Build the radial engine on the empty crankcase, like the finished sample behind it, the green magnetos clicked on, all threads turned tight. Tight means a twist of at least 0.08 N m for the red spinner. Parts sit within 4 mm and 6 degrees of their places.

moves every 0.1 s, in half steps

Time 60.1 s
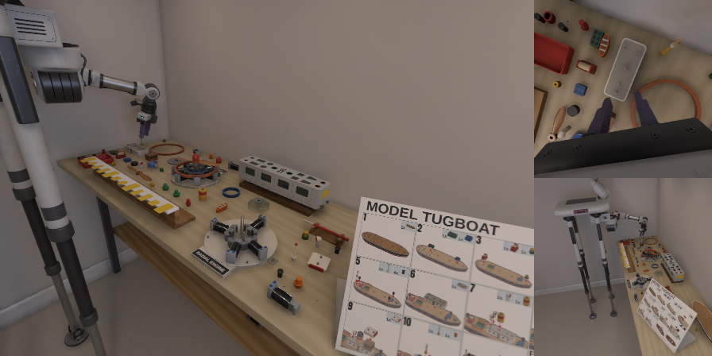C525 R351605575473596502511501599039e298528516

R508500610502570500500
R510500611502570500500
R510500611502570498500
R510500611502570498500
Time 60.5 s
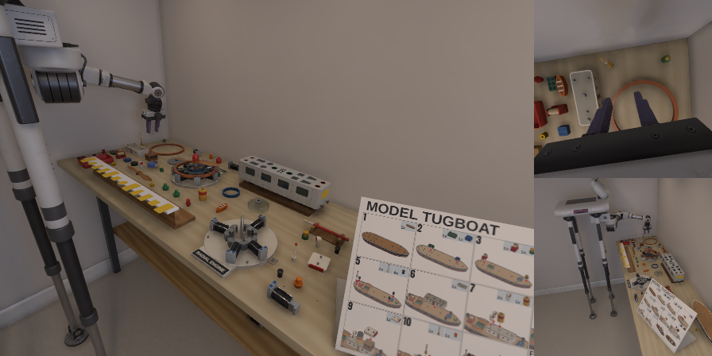C525 R353605598478596516559501581039e306528522

R510500609502568498500
R510504607502566498500
R510522595502560500500
R509540576502548500500
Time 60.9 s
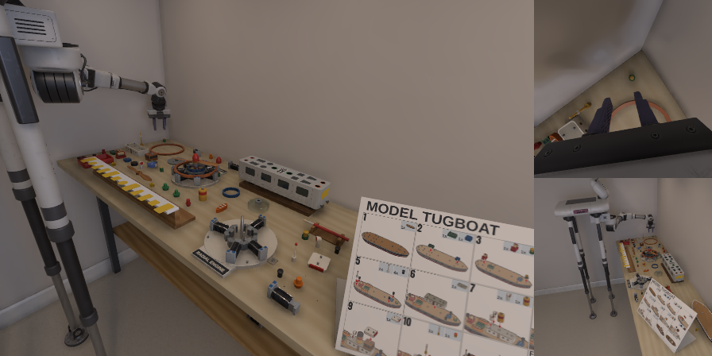C525 R354607619486596524588501547039e316532527

R506550543502528498500
R504548517502512498500
R500536502
R502524500
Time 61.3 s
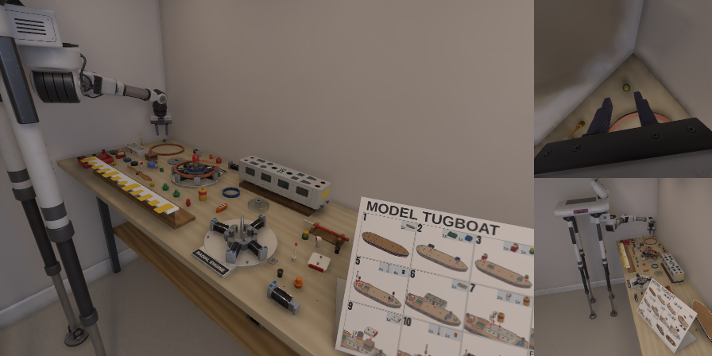C525 R355615623489596525592500538039e321538529

R500512500500498500500
hold
hold
hold
hold
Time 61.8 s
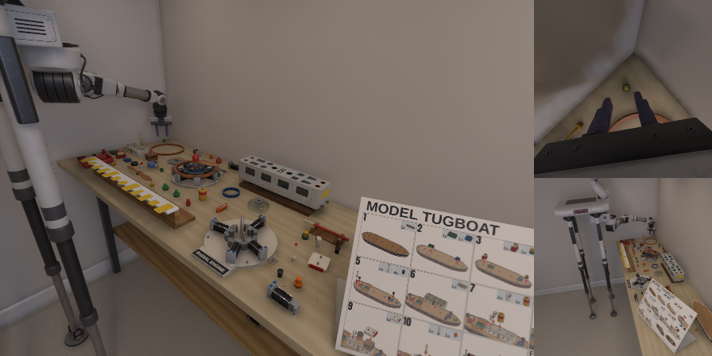C525 R355617623489596525592500539039e322539529

R500504510
R501510520
R503514521
R502516514
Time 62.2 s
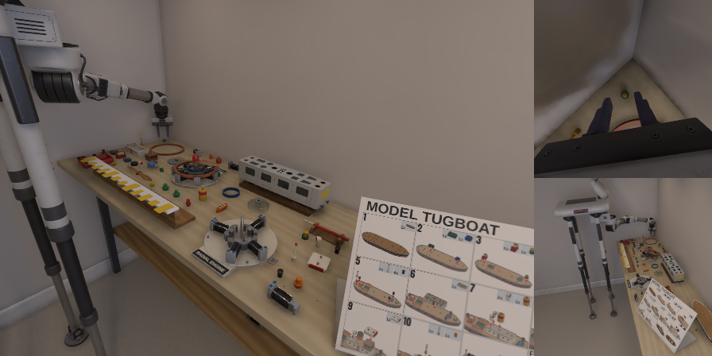C525 R355619627489596525592500539039e326541531

R501520508
R501522504
R500526502
R500526502
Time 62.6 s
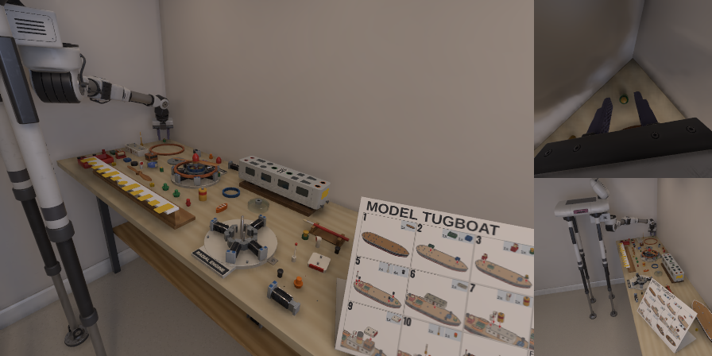C525 R355624627489596525592500539039e329544531

R502520500
R500510500
hold
hold
hold
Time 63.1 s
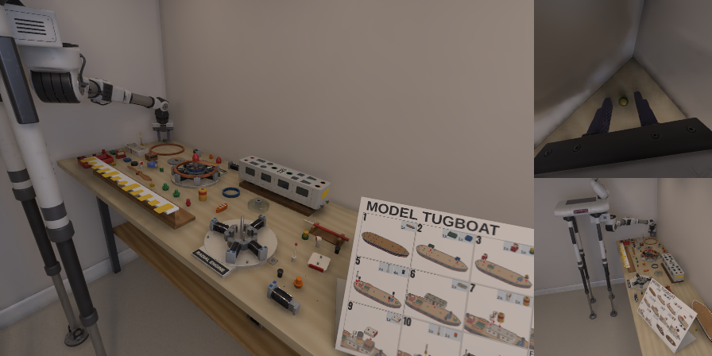C525 R355626627489596525592500539039e330545531

R500500500500500500469
hold
hold
hold
hold
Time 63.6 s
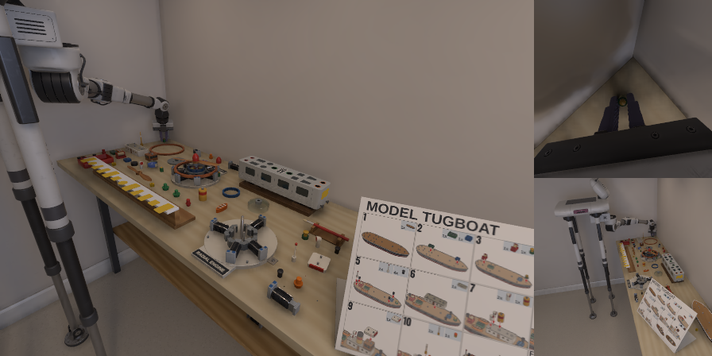C525 R355626627489596525592500539015e330545531

hold
R500498500
R500484500
R500466500
R500444500
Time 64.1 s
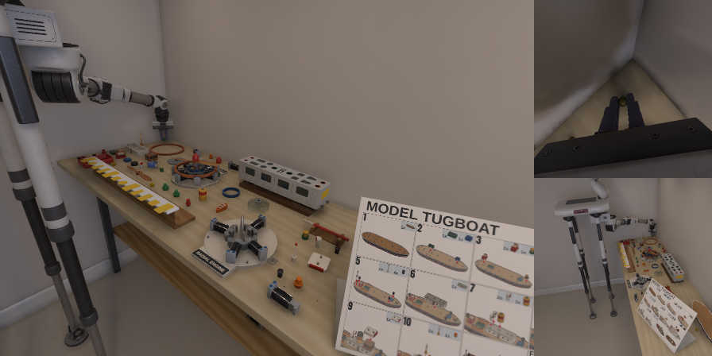C525 R355623627489596525592500539015e329543531

R500432500
R498440500
R500460500
R502482500
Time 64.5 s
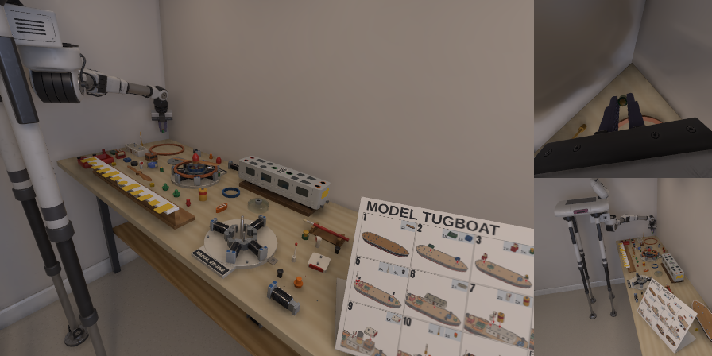C525 R355611627489596525592500539015e326537531

hold
R500500500
hold
R500496500
R500484500
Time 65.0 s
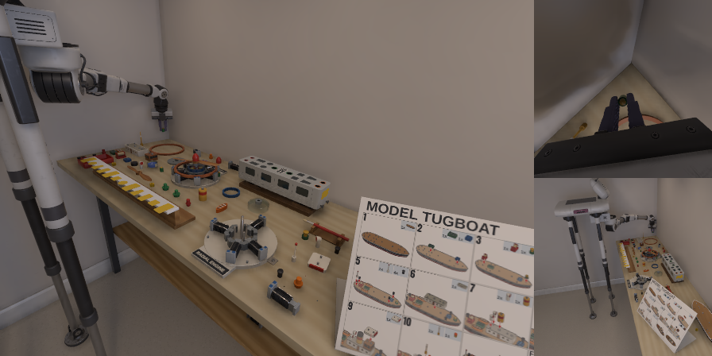C525 R355610627489596525592500539015e326536531

R500466500
R498442500
R501422494
R512412474500494500500e473454490
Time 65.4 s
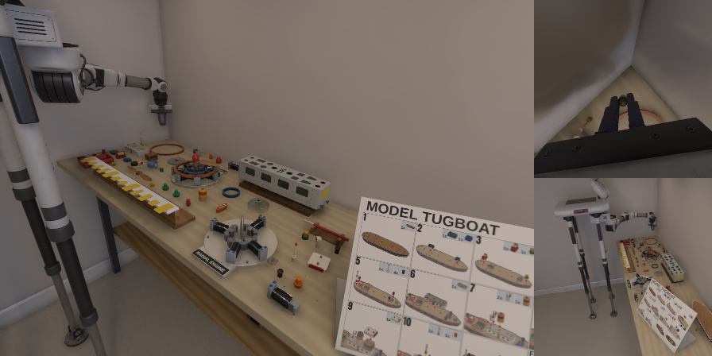C525 R355599627489596526592500539015e324530530

R526418445500486500500e462452484
R541450413498476500500e457460479
R553480393498470500500e461470480
R556502381498468502500
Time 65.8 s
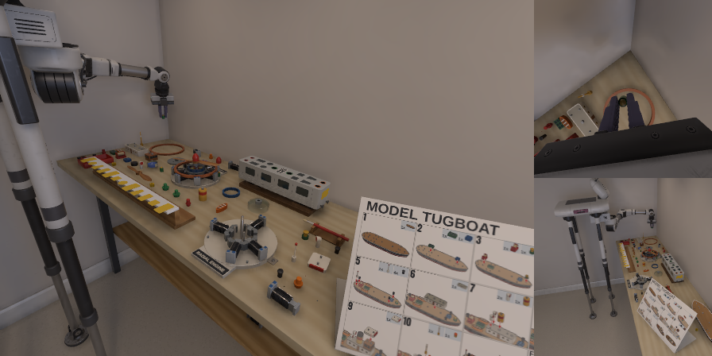C525 R363587611486596524585499553015e315521526

R557504379498468502500
R557504379498468500500
R557502379498468500500
R557502379498468500500
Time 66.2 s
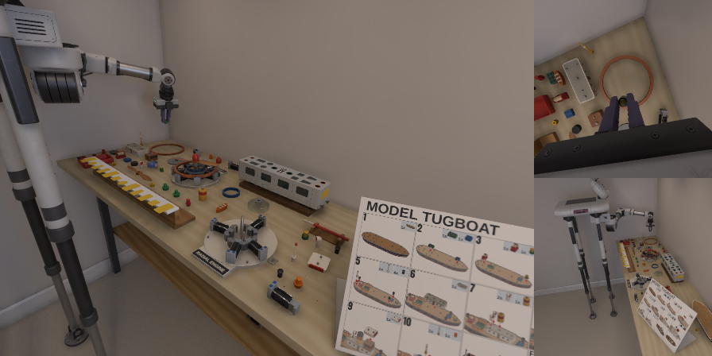C525 R376587586480596520571500571015e312517524

R559502379498468500500
R559502379498468500500e523502512
R559502377498468500500
R559502379498468500500
